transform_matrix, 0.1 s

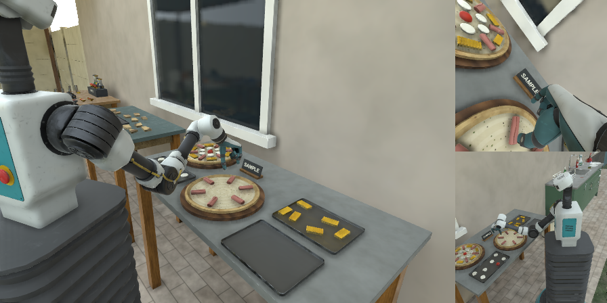R 624 -283 98, -7 -18 -98, 92 -38 0, 47, tips 15 4 124, 15 89 125, 7 44 74, -10 40 66, -22 39 59. Base. Camera -414 -672 585, 87 34 -36, 37 -93 0
matrix: 0.377 0.923 -0.073 0.624 0.906 -0.384 -0.179 -0.283 -0.193 0.001 -0.981 0.098; gripper: 0.047; thumb: 0.015 0.004 0.124; index: 0.015 0.089 0.125; middle: 0.007 0.044 0.074; ring: -0.010 0.040 0.066; little: -0.022 0.039 0.059
base: 0.000 0.000 0.000

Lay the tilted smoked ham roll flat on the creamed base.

matrix: 0.516 0.847 -0.129 0.608 0.821 -0.532 -0.208 -0.303 -0.244 0.001 -0.970 0.094; thumb: 0.014 0.005 0.124; middle: 0.007 0.044 0.075; little: -0.021 0.039 0.060
